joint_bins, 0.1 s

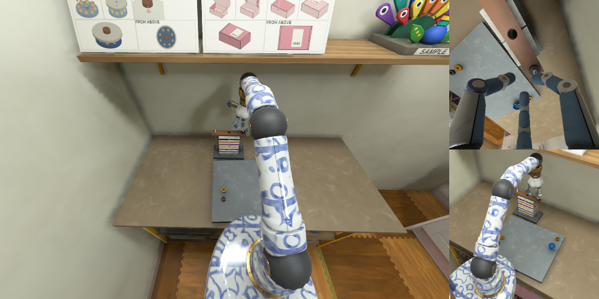R joints -12 45 -12 58 9 77 64, 646 61 241, 1 0 -100, 47 -88 1, 32, tips 0 -25 147, 20 12 146, -20 12 146. Torso joints 575. Base. Camera 19 152 776, 66 1 -75, 1 -100 0

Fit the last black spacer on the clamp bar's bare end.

121 115 126 152 127 118 137 58 128 128 128 128 128 128 128 128 128 128 128 128 128
